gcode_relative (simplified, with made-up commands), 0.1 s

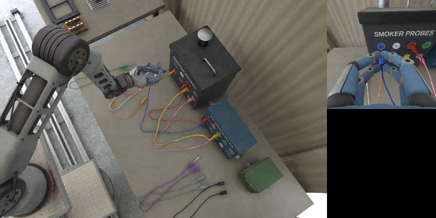R 767 247 186, 94 3 -35, 3 -100 1, 0, tips 19 -7 145, 18 4 144, -18 10 146, -18 -9 146. Base. Camera 538 -224 1175, 15 29 -95, 88 -47 0

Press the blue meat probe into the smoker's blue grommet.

G91 G1 X1.7 Y-0.1 Z0.2 A0.1 B-0.3 C0.0 S0.0
